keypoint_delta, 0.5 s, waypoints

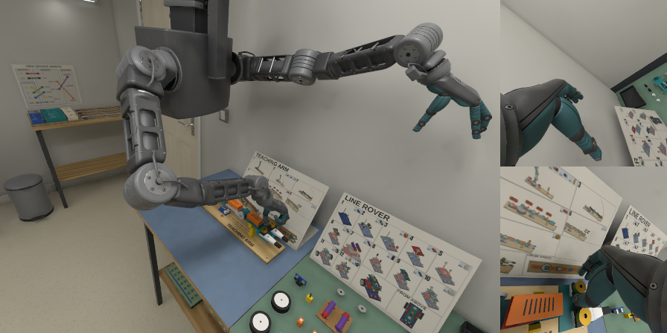R 156 619 697, 0 100 0, 97 0 24, 38, tips 15 20 125, 24 73 126, 6 72 126, -10 40 66. L 508 139 544, 25 96 14, -84 14 53, 96, tips 15 12 123, 21 -106 124, 4 -106 125, -13 -107 122. Base. Camera 1591, 5 47 88, 100 -10 0

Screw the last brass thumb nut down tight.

R497492499522500476474500528t500504500i500497500m500498499r500500500 L503498500496501500496503499t500500500i500500500m500500500 B499500500
